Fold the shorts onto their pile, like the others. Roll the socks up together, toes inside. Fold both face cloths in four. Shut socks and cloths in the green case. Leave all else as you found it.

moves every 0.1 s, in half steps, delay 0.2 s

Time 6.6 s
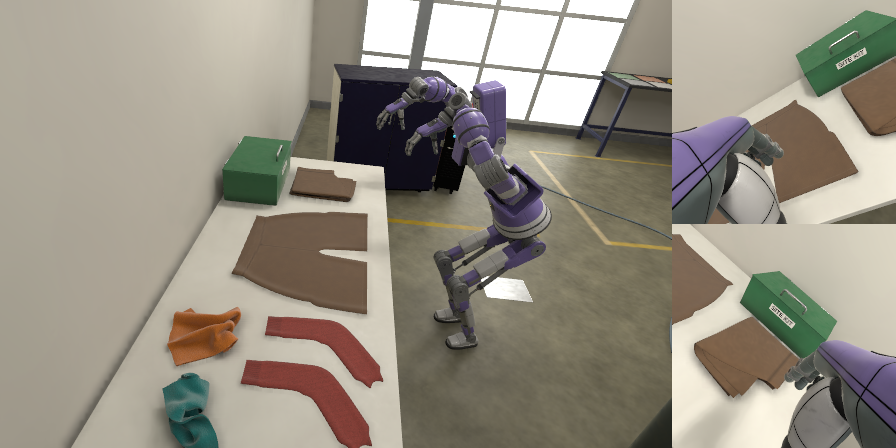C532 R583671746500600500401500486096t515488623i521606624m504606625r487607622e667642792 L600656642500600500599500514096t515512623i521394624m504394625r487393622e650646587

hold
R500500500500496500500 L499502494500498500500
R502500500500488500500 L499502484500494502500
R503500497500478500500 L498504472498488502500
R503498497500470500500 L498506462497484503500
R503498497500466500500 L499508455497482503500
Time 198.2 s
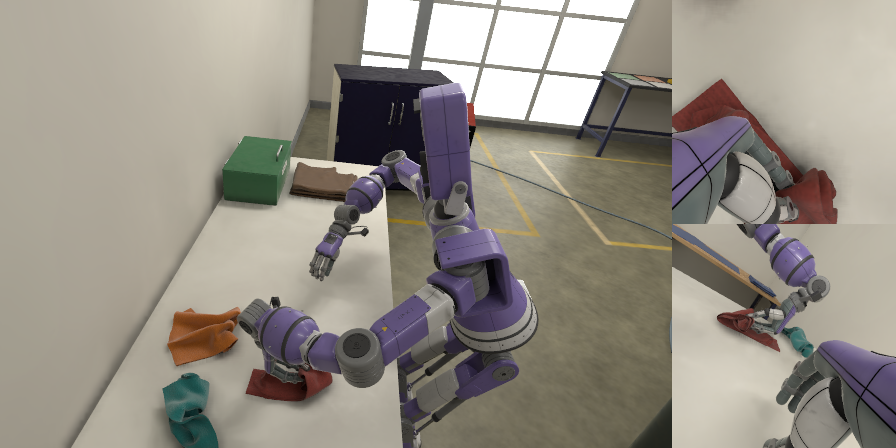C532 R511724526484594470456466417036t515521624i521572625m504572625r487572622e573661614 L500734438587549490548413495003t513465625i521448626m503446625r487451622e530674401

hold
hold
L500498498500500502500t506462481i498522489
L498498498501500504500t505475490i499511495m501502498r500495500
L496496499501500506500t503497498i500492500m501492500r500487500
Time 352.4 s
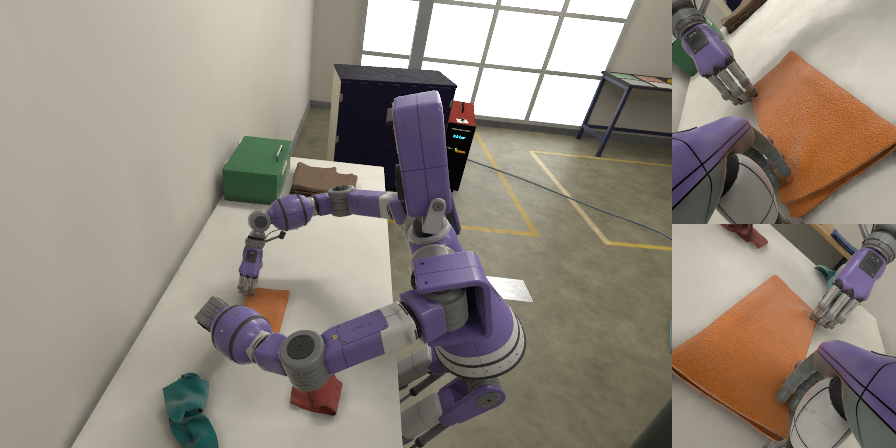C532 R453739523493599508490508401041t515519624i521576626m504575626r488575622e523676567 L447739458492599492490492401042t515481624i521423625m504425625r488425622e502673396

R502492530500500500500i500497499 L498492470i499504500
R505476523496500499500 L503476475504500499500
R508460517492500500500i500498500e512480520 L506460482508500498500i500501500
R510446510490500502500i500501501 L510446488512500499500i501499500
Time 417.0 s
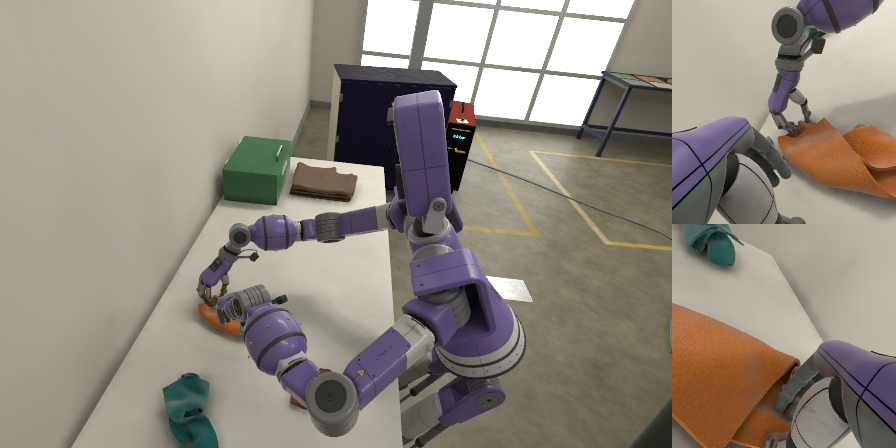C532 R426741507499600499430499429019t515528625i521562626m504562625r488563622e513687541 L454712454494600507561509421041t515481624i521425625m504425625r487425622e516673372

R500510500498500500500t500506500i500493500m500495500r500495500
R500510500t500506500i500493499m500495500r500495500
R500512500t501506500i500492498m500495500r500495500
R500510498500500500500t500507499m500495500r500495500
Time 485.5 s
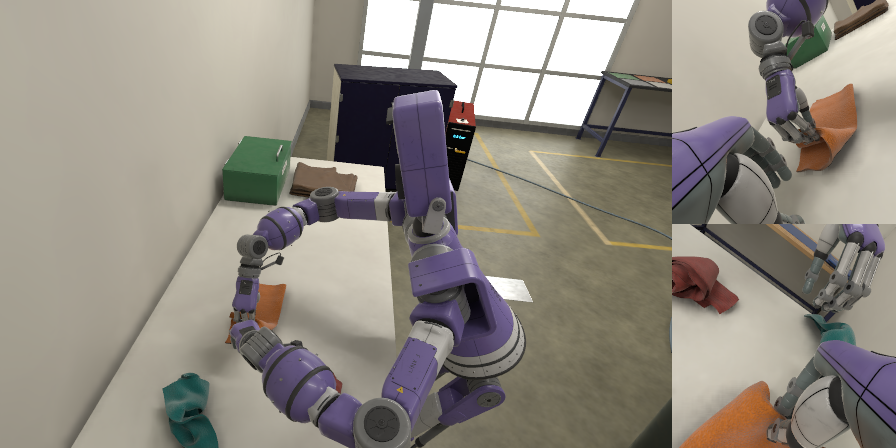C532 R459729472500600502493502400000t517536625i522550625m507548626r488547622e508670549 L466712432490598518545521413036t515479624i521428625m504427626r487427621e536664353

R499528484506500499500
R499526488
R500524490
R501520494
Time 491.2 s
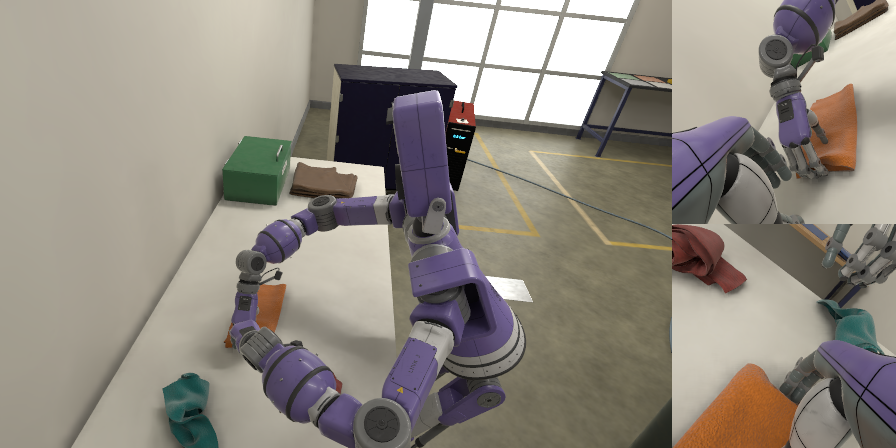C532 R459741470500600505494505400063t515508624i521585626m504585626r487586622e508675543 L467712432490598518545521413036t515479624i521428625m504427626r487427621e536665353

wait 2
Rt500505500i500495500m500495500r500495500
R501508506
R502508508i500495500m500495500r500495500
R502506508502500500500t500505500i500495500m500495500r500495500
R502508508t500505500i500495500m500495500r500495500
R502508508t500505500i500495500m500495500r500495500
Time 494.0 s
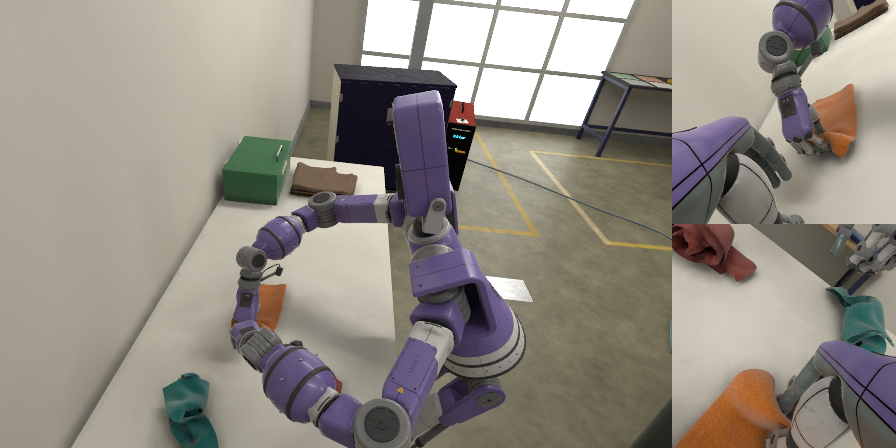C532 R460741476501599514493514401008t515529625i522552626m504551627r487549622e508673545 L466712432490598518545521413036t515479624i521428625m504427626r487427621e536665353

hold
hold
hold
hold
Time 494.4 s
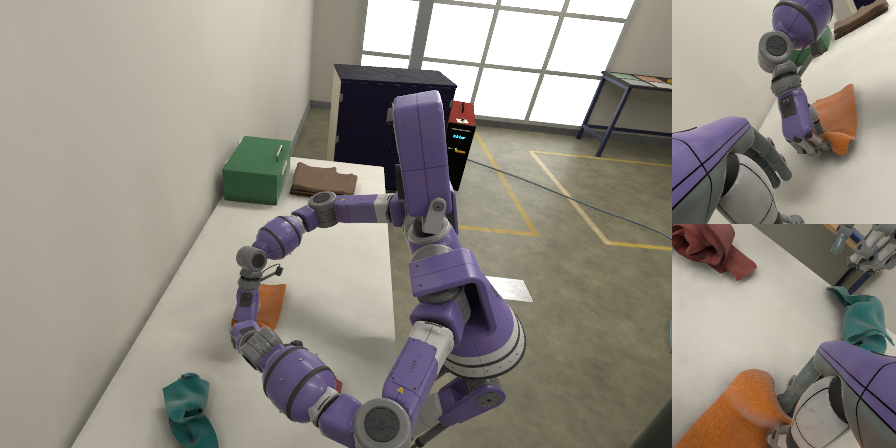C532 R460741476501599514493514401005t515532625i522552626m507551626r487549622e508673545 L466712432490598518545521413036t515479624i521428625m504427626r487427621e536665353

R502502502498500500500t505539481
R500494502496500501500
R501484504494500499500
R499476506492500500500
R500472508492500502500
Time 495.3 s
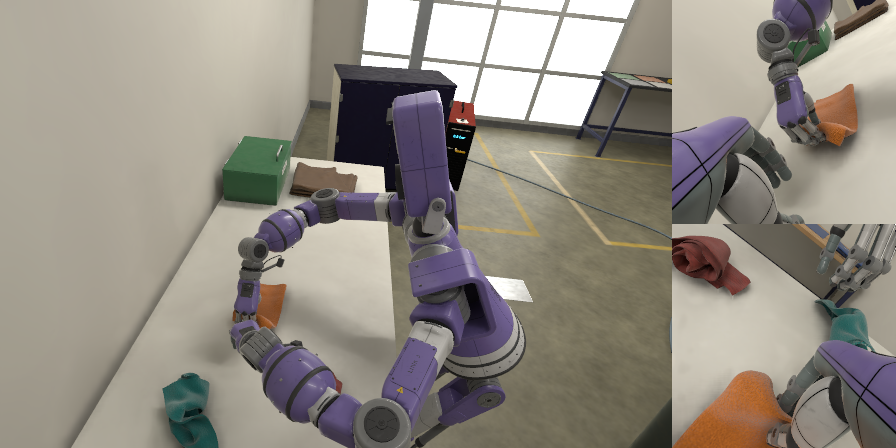C532 R460734478500600506493506400004t515533624i522552626m507551626r487549622e509672550 L466712432490598518545521413036t515479624i521428625m504427626r487427621e536665353

R502476518488500501500
R501478522488500501500
R501480522486500501500
R503482524484500499500
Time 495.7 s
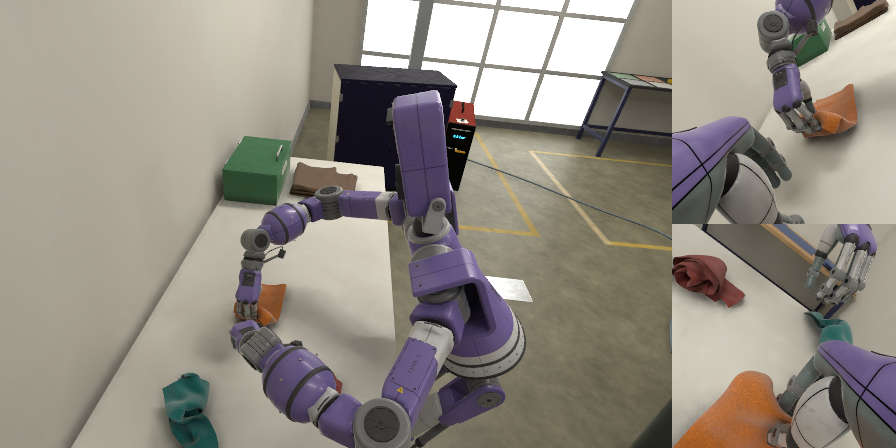C532 R460729481499600497493497400004t515533624i522552626m507552626r487549622e512672555 L466712432490598518545521413036t515479624i521428625m504427626r487427621e536665353

R501484526484500499500
R502486528486500501500i496475488
R502488528486500501500t504538482e520502524
R502490528486500501500
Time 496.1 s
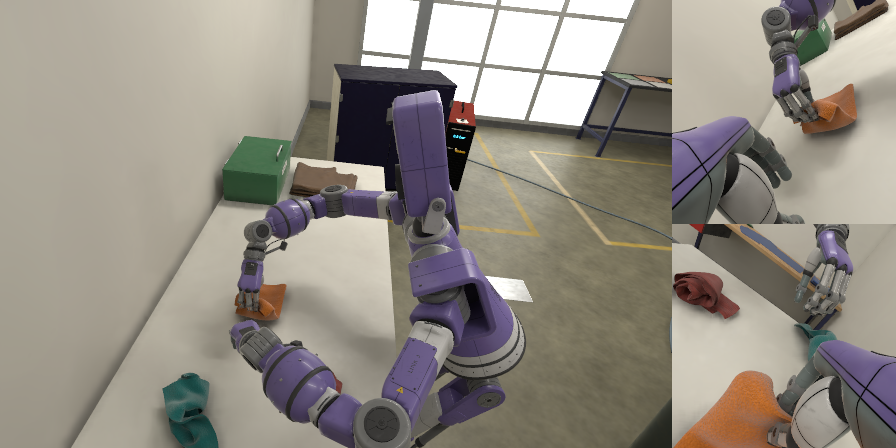C532 R460725486499599486493486401004t516533624i522553626m507552627r487549622e516673560 L466712432490598518545521413036t515479624i521428625m504427626r487427621e536665353

R499494525488500501500
R500498518492500500500
R501498512494500499500m498486492
R501498506
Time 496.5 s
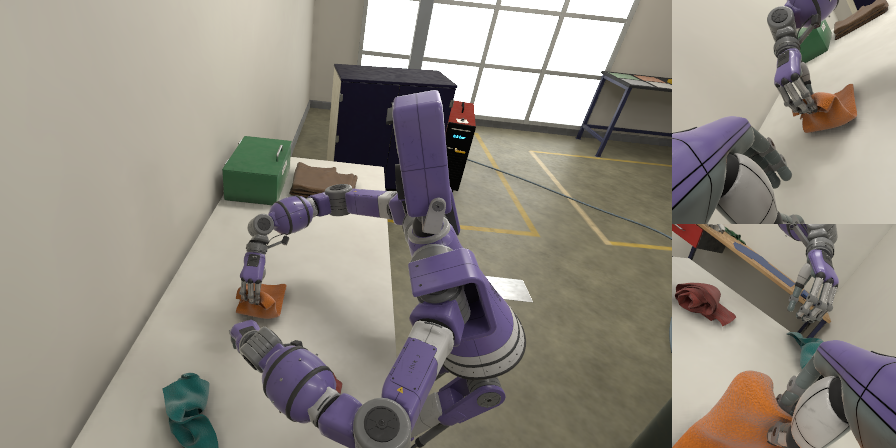C532 R460723491498597478494477403004t516534624i522553627m507552627r487549622e520674565 L466712432490598518545521413036t515479624i521428625m504427626r487427621e536665353

Ri496474487m500485492
Rt506539482i496473487
hold
hold
Rt506539481m503484492
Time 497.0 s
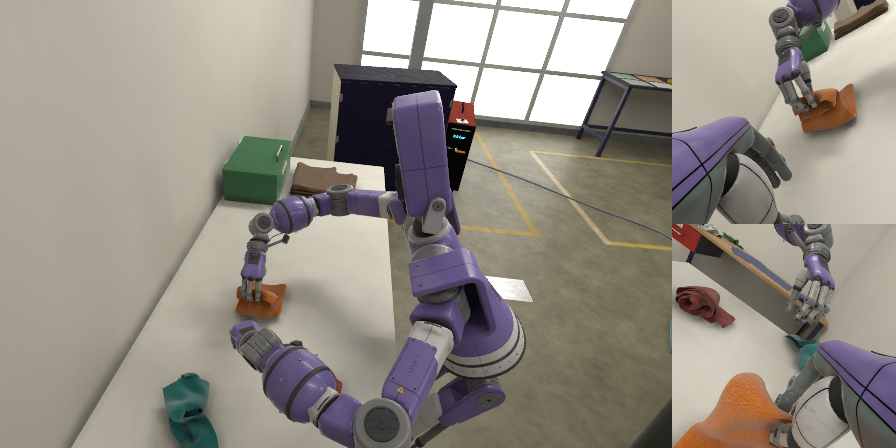C532 R460723492498597476494476403004t514534624i522553626m502552627r487548622e521675566 L466712432490598518545521413036t515479624i521428625m504427626r487427621e536665353

hold
R499500504
R501502512496500501500
R502506520492500502500
R502508528490500500500
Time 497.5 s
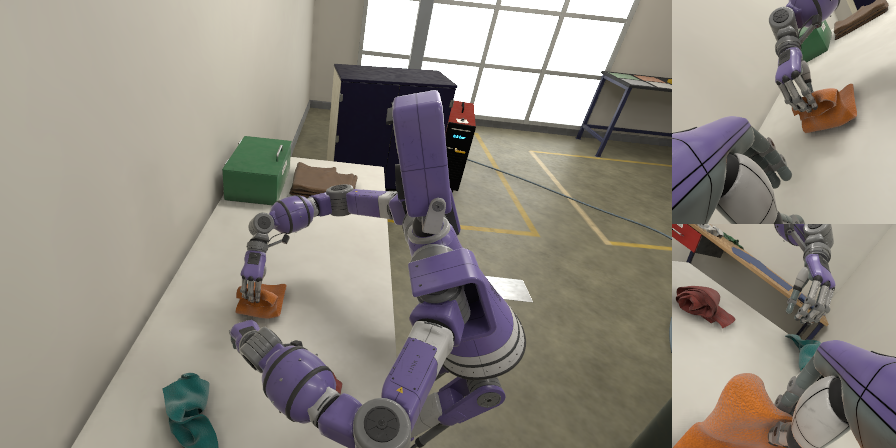C532 R460723492498597476494476403004t514534625i522553626m505552628r487548622e521675566 L466712432490598518545521413036t515479624i521428625m504427626r487427621e536665353

R501508533490500500500
R501512533490500500500
R502514528490500500500
R502518528490500500500
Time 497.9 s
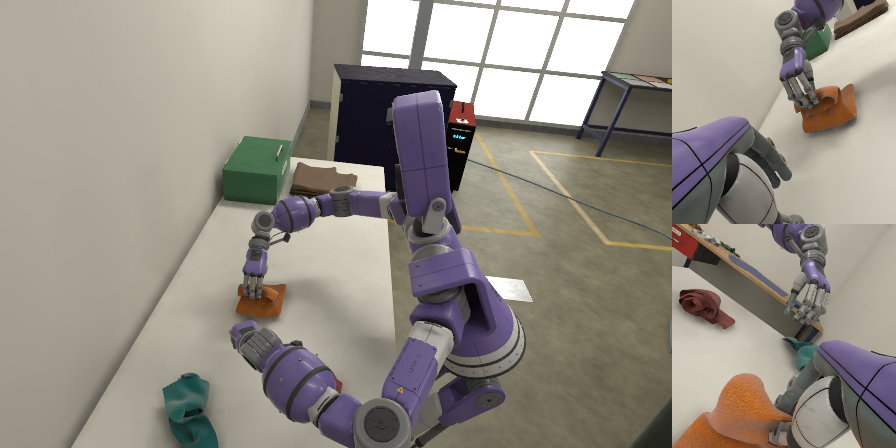C532 R461724498498595470494470405004t514534625i522553626m505552628r487548622e524677568 L466712432490598518545521413036t515479624i521428625m504427626r487427621e536665353

R501520526492500500500
R501522526492500502500
R501522522494500501500
R500524520494500499500
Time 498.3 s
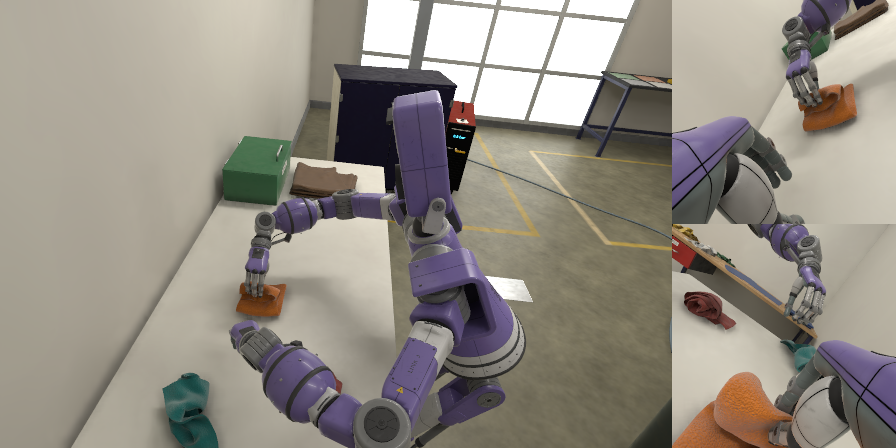C532 R461728503498593463494463407004t514534625i522553626m505553628r487548622e527680569 L466712432490598518545521413036t515479624i521428625m504427626r487427621e536665353

R501522516e502506498
R501522516496500501500e502504500
R501518512
R502516508
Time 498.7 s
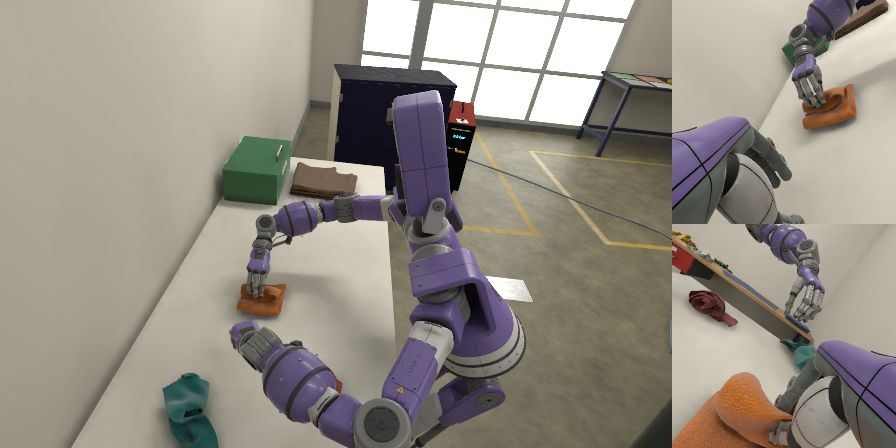C532 R461733508498591459494459409004t514534625i522553627m505553628r487548622e528683569 L466712432490598518545521413036t515479624i521428625m504427626r487427621e536665353

hold
R500504500
hold
hold
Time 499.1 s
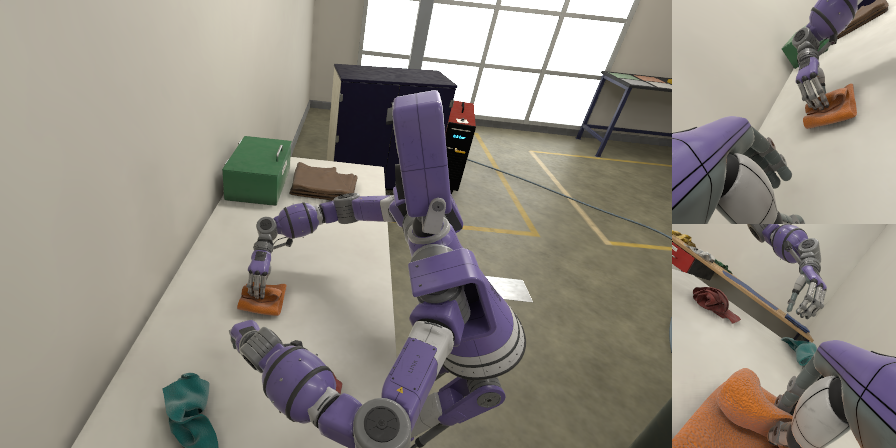C532 R461735509497591458494458409004t514534625i522553626m505553628r487549622e529684568 L466712432490598518545521413036t515479624i521428625m504427626r487427621e536665353

hold
R499502504
R500502508502500500500
R500502508504500499500
R502500508506500499500
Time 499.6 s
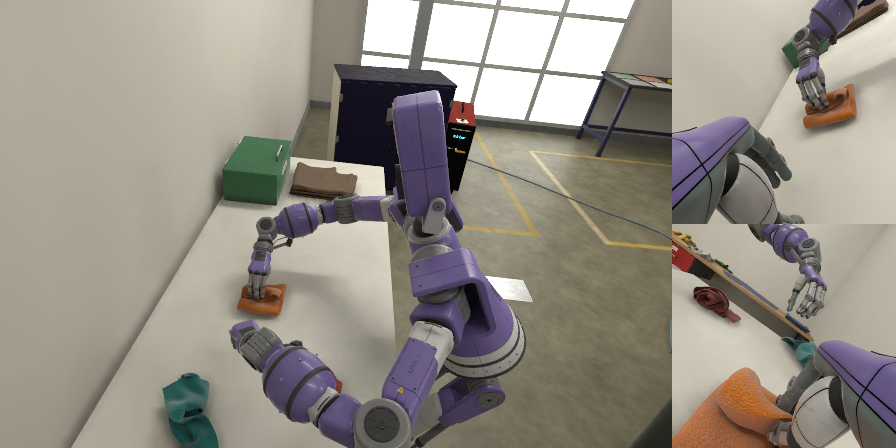C532 R461735510497591458494458409004t514534625i522553626m505553628r487549622e529684568 L466712432490598518545521413036t515479624i521428625m504427626r487427621e536665353

hold
R500502502
hold
hold
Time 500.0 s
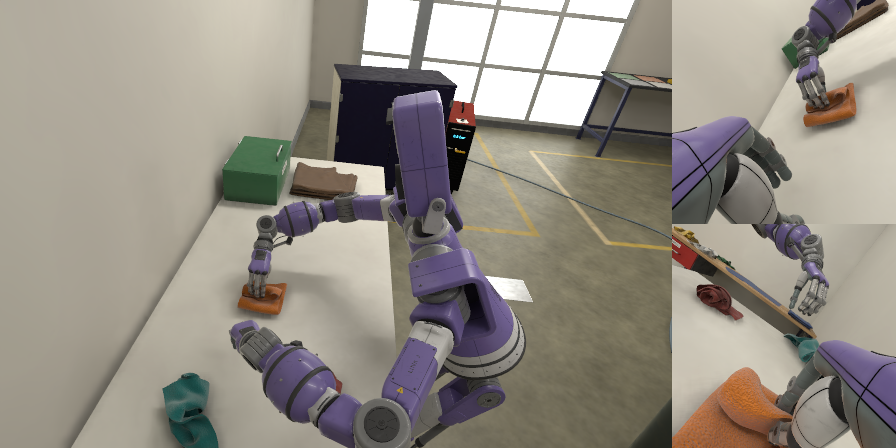C532 R461735511498592461494461408004t514534625i522553626m505553628r487549622e529683569 L466712432490598518545521413036t515479624i521428625m504427626r487427621e536665353

R500500500t505538482i496474487m500484491
R498500502502500500500t503525490i498485494m499494495r500506501
Rt501500498i499507499m499511498r499517501
R500500502504500501500t500481500i499523499m500526499r500529501
R500498500t501478500i499523499m501520498r500519499
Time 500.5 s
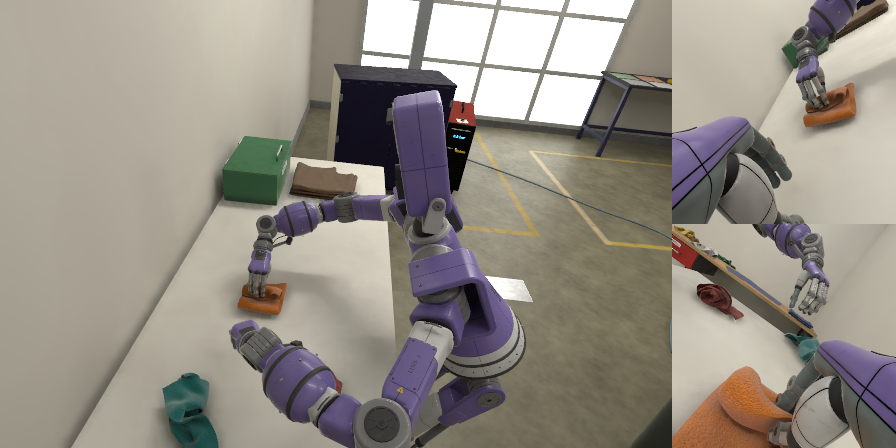C532 R461735511498592462494462408005t514534624i523555627m503555628r487552623e529683569 L466712432490598518545521413036t515479624i521428625m504427626r487427621e536665353

R500496500502502500500t501481500i499520498m501515498r502509498
R498498500502502500500t500493500i499507499r501506499
R498498502502500500500t500499500m500503500
R500498500502498500500r500504500
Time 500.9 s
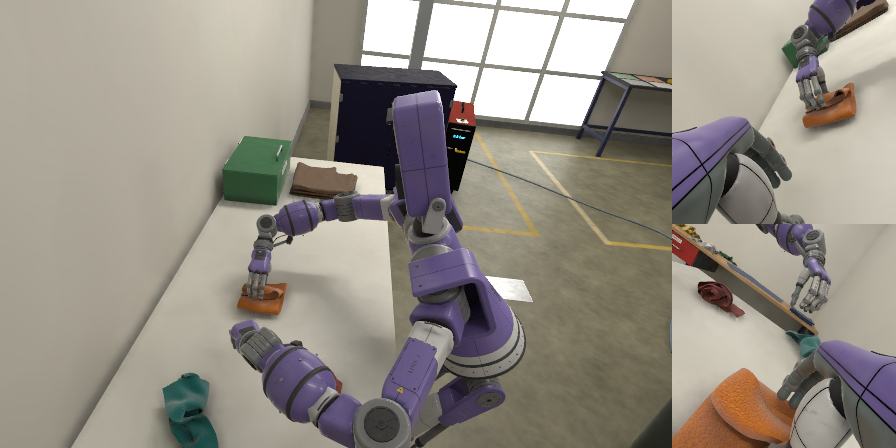C532 R461735511498593464494464407050t515513624i521579625m504578625r487575622e529682569 L466712432490598518545521413036t515479624i521428625m504427626r487427621e536665353

R500498500504500499500t500501500
Rm500499500
R500498502502500502500
R500500502502500500500
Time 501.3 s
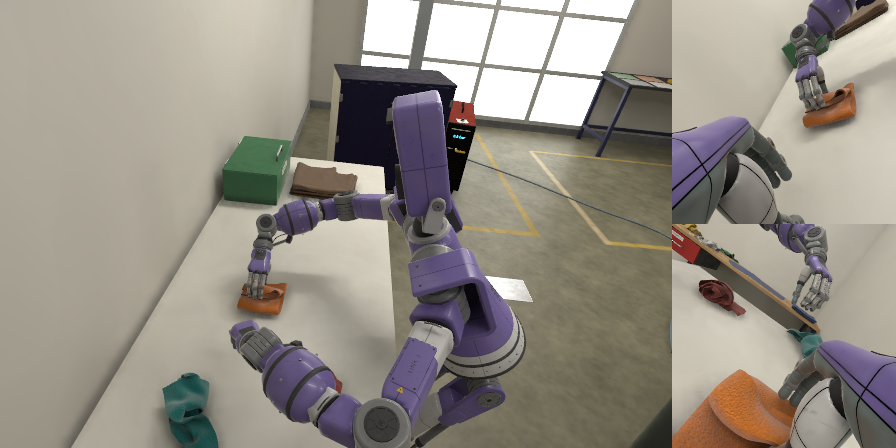C532 R461735512498594466494466406051t515514624i521580625m504580625r488580622e528682569 L466712432490598518545521413036t515479624i521428625m504427626r487427621e536665353

R500500502502500500500
R500500502504500499500
R500498502
hold
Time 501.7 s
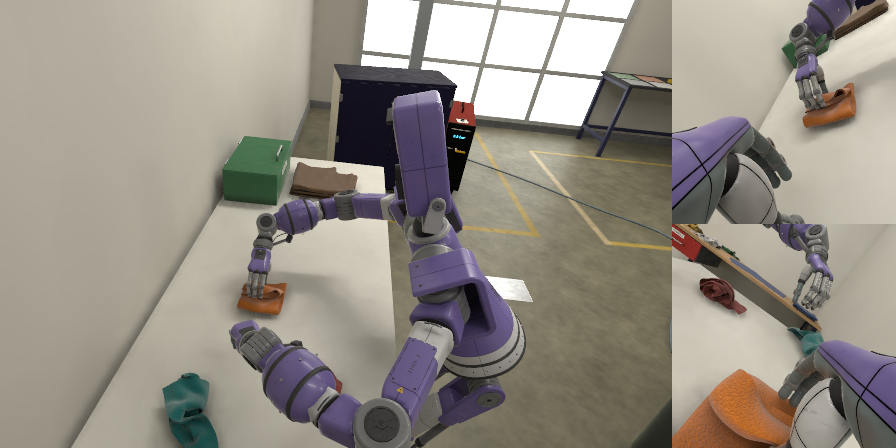C532 R461735512498594467494467406051t515514624i521580625m504579625r488580622e528681570 L466712432490598518545521413036t515479624i521428625m504427626r487427621e536665353

R500498500502500500500
hold
hold
hold
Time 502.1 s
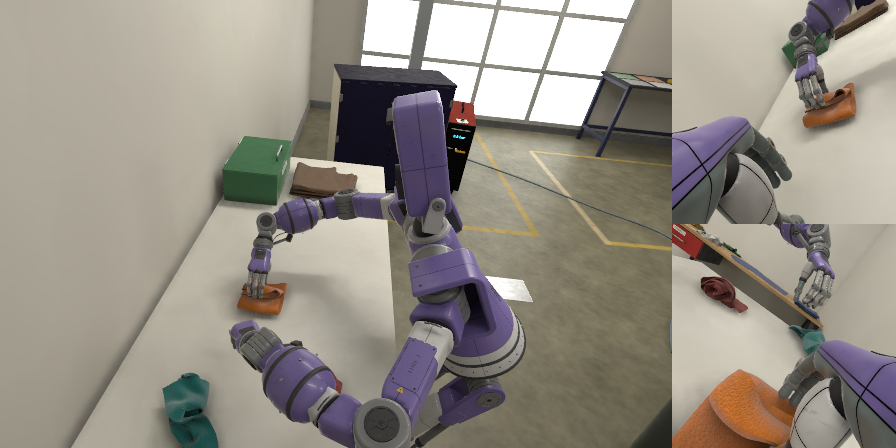C532 R461734512498595469494469405051t515514624i521580625m504579625r488580622e528680570 L466712432490598518545521413036t515479624i521428625m504427626r487427621e536665353

hold
R502498502506500501500t500497500i500503500m500504500r500504500
R504498501512500499500t500491500i500509500m500509500r500509500
R506496501518500498500t500491500i500509500m500509500r500509500
R506496501520500498500
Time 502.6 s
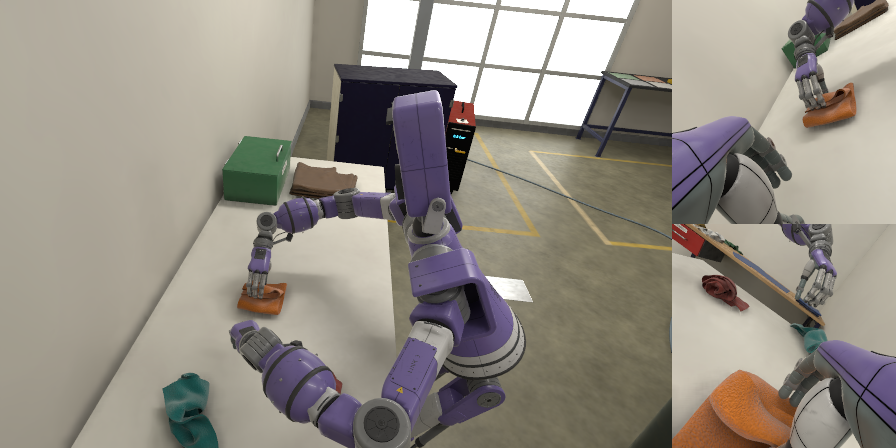C532 R461734512498596472494472404054t515512624i521582625m504582625r488582622e528680570 L466712432490598518545521413036t515479624i521428625m504427626r487427621e536665353

R506496501522500499500
R508498498524500499500
R508498498524500499500
R508500498524500497500e487474499
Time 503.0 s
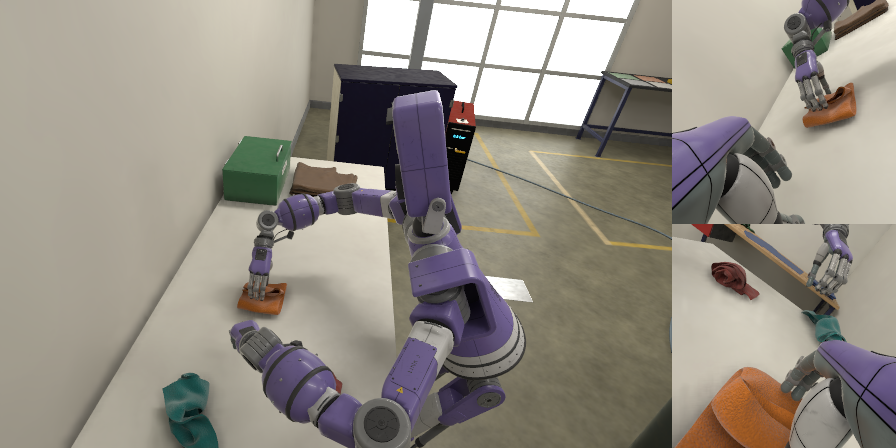C532 R463734513499599486493486401069t515505624i521589625m504589625r488590622e528676572 L466712432490598518545521413036t515479624i521428625m504427626r487427621e536665353

R506502501524500497500
R506500499524500499500
R506504499520500500500
R503504497518500498500
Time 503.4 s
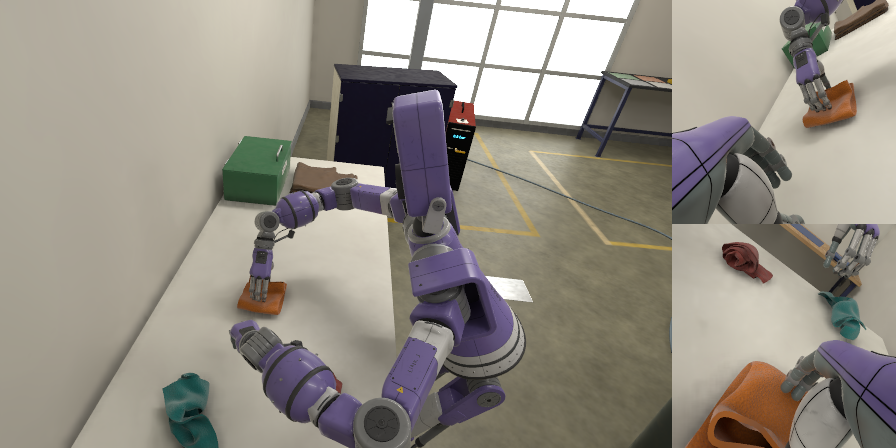C532 R464734514500600504493504400070t515505624i521589625m504589625r488590622e525671572 L466712432490598518545521413036t515479624i521428625m504427626r487427621e536664353

R504504499514500497500
R502502500510500500500
hold
R500500500502498500500
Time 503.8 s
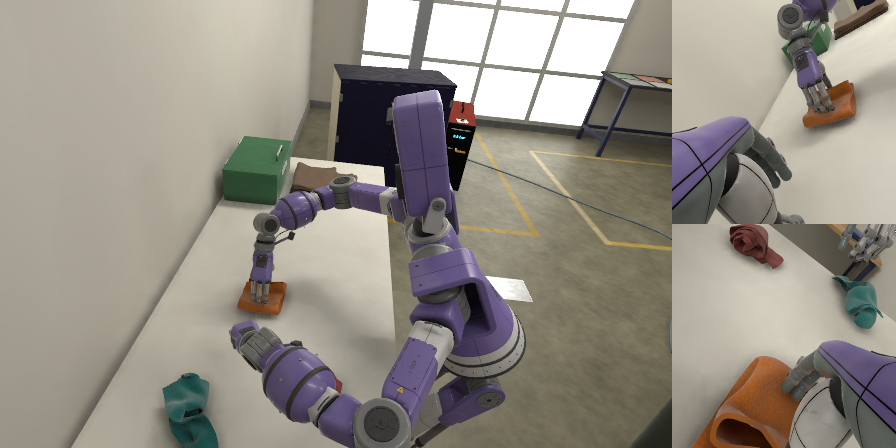C532 R465735514501599516493516401070t515505624i521589625m504589625r488590622e523670570 L466712432490598518545521413036t515479624i521428625m504427626r487427621e536664353

hold
hold
hold
R501502506
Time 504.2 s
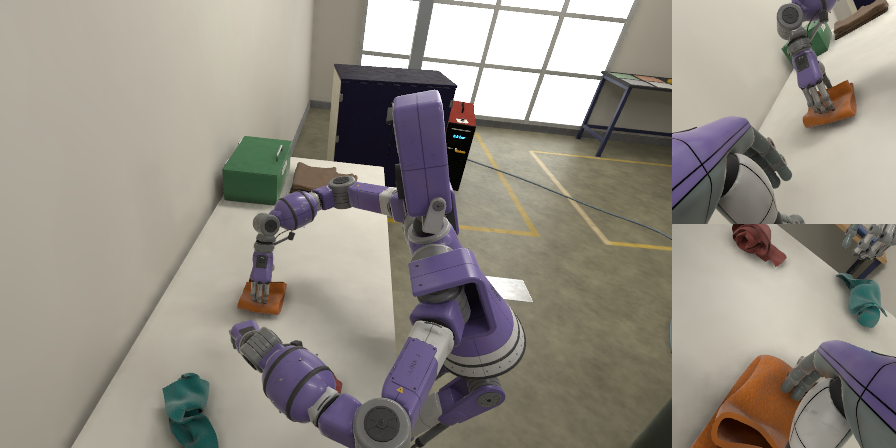C532 R465735514501598517494517402070t515505624i521589625m504589625r488590622e523669570 L466712432490598518545521413036t515479624i521428625m504427626r487427621e536664353

R501504512
R502504520
R501502524
R501498526
R501494526
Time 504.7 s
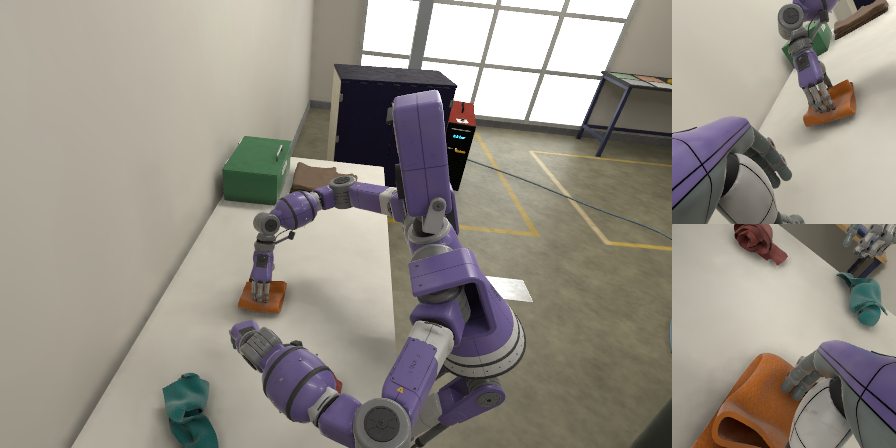C532 R465735516501598517494517402070t515505624i521589625m504589625r488590622e524669571 L466712432490598518545521413036t515479624i521428625m504427626r487427621e536664353

R501492524
R501490522
R501490522
R501492524
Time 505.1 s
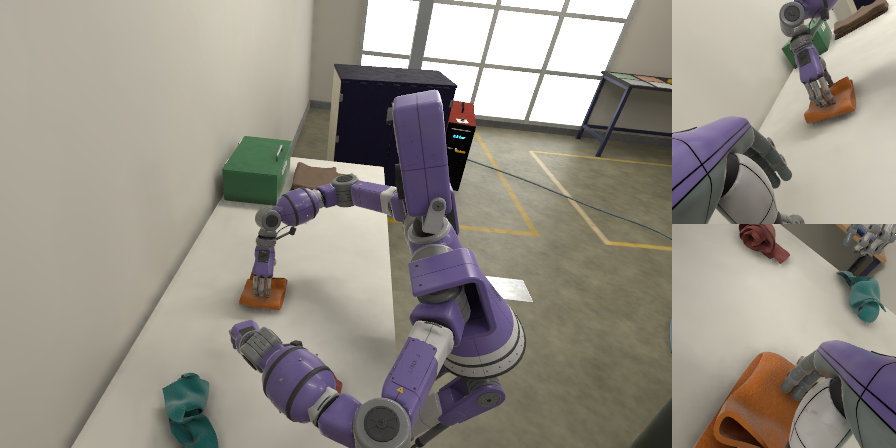C532 R466734522501598517494517402070t515505624i521589625m504589625r488590622e526669573 L466712432490598518545521413036t515479624i521428625m504427626r487427621e536664353

R501494526
R501496526
R501498526
R501498526
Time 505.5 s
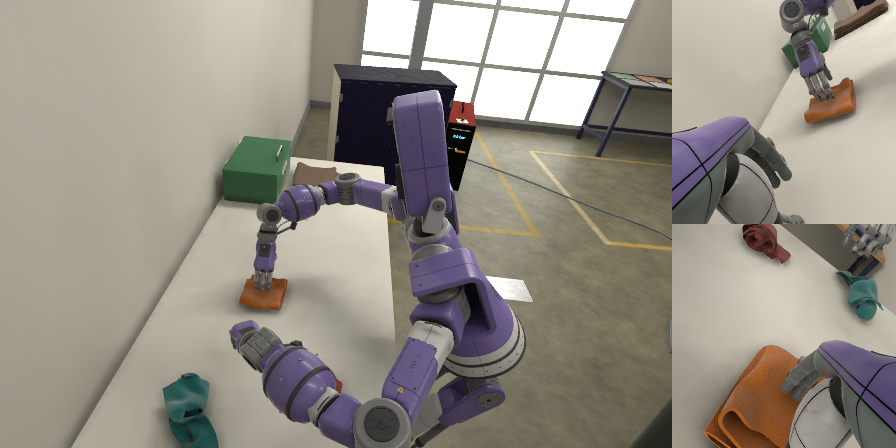C532 R466732527501599517494517402070t515505624i521589625m504589625r488590622e528668575 L466712432490598518545521413036t515479624i521428625m504427626r487427621e536664353

R501500526
R501502524e508492509
R501504522
R500504520
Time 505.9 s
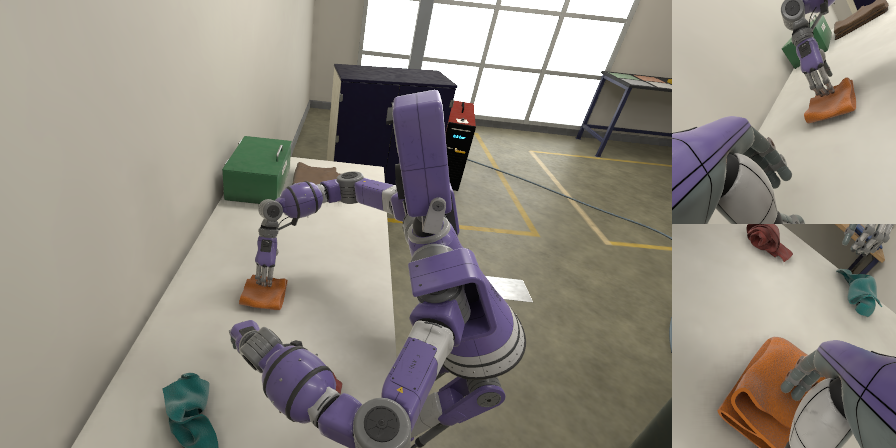C532 R466732532501598517494517402070t515505624i521589625m504589625r488590622e530667577 L466712432490598518545521413036t515479624i521428625m504427626r487427621e536664353

R501504516
R500504510
hold
hold
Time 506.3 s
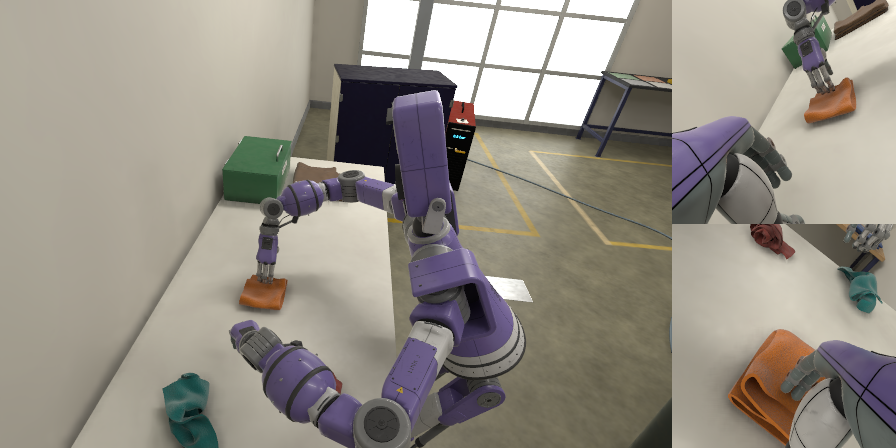C532 R466733536501598517494517402070t515505624i521589625m504589625r488590622e531667578 L466712432490598518545521413036t515479624i521428625m504427626r487427621e536665353

R500500500
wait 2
R497500497
R494500491
R489500488
R485504487
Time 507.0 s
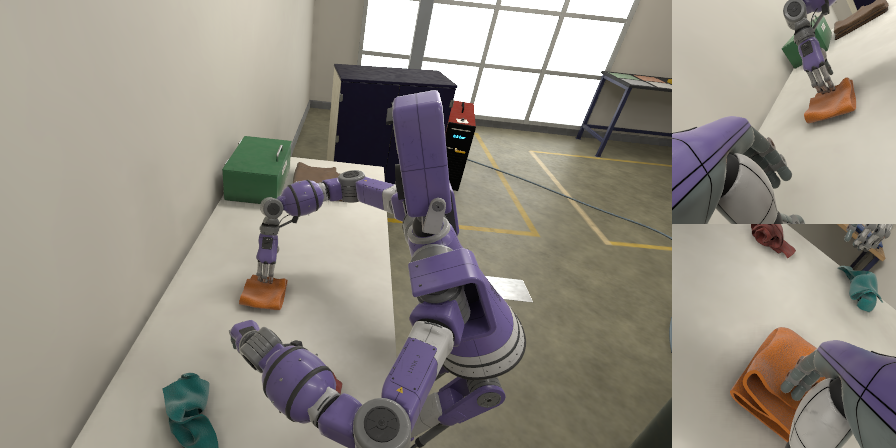C532 R466733537501598517494517402070t515505624i521589625m504589625r488590622e531667578 L466712432490598518545521413036t515479624i521428625m504427626r487427621e536665353

R487508488
R492512491
R495512497
R498508498
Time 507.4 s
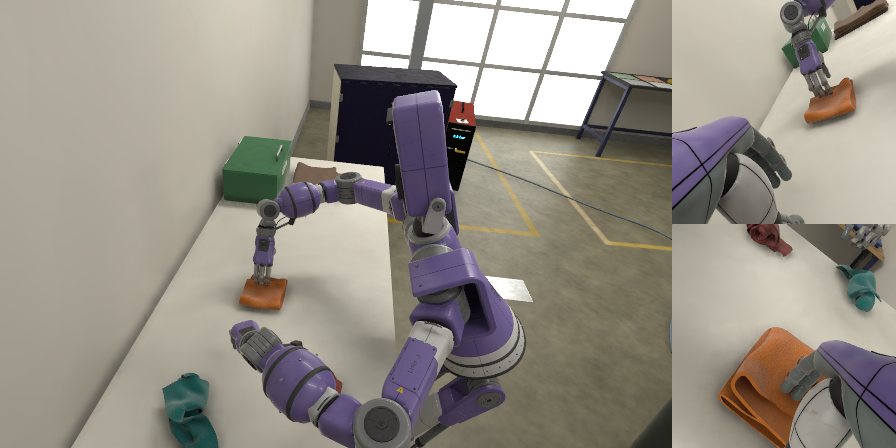C532 R464734534501598517494517402070t515505624i521589625m504589625r488590622e528668575 L466712432490598518545521413036t515479624i521428625m504427626r487427621e536665353

R498504498
hold
hold
Rm499501500
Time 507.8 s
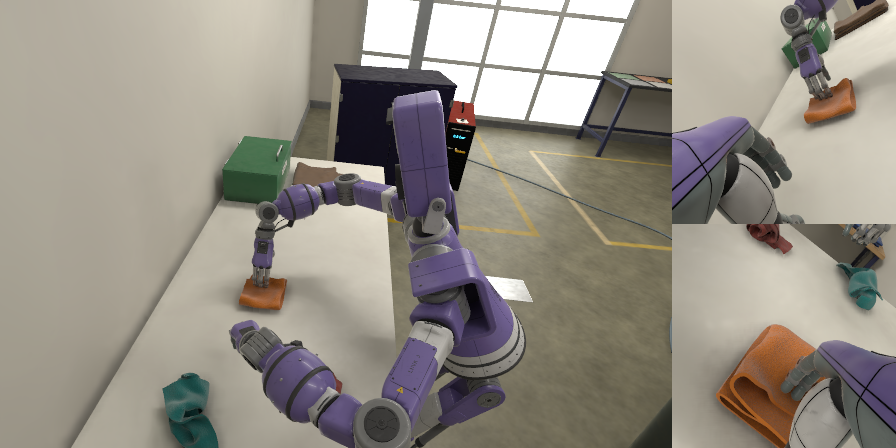C532 R463736534501599517494517402070t515505624i521589625m504589625r488590622e527669574 L466712432490598518545521413036t515479624i521428625m504427626r487427621e536665353

hold
hold
R500502502
Ri501500500
R500502500
Ri501500501
R500502500
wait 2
R500502502m500501501
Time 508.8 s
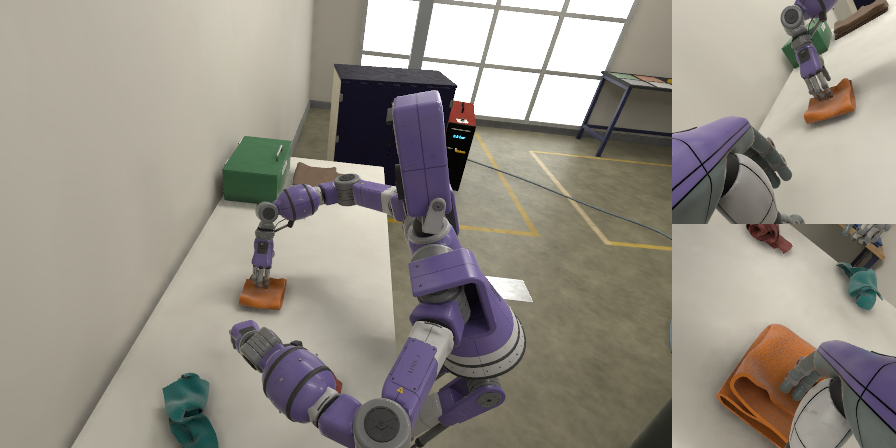C532 R463736534501599517494517402070t515504624i521589626m504589625r488590622e527669574 L466712432490598518545521413036t515479624i521428625m504427626r487427621e536665353

R504502509
R508502521
R513500532i500500499
R517500539
R517500543m500499499
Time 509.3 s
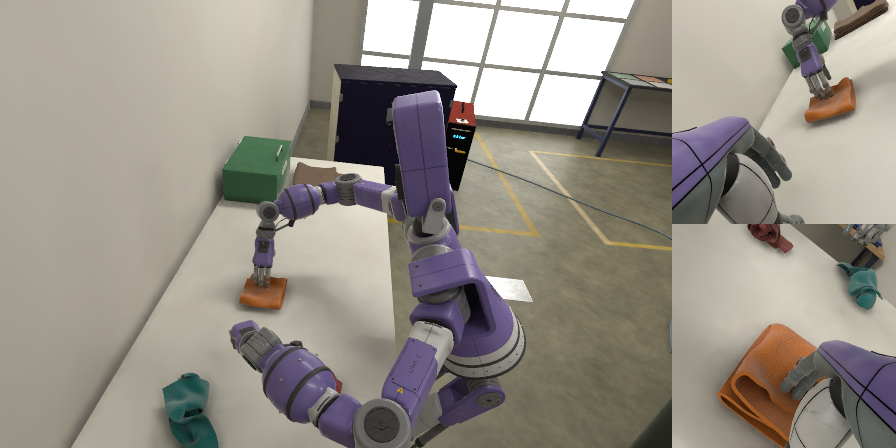C532 R464736535501599517494517402071t515504624i521590626m504590626r488590622e528669575 L466712432490598518545521413036t515479624i521428625m504427626r487427621e536665353

R517498543
R517498543i500499500
R517498543m501499500
R517498541
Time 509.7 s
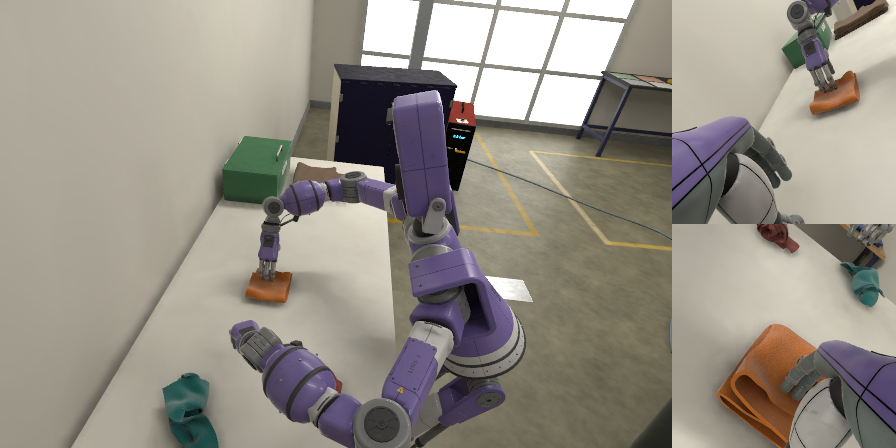C532 R467735544501599517494517402071t515504624i521590625m504590625r488590622e533668579 L466712432490598518545521413036t515479624i521428625m504427626r487427621e536665353

R517498543i499499500
R514500538
R513500534m499500500
R510500527
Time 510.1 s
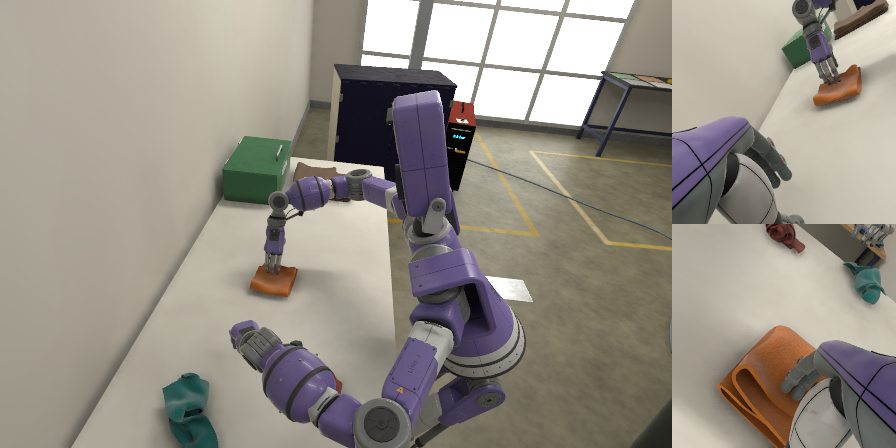C532 R471735553501599517494517402070t515504624i521589625m505589625r488590622e538667583 L466712432490598518545521413036t515479624i521428625m504427626r487427621e536665353

R508500517i501500500
R504502509
hold
hold
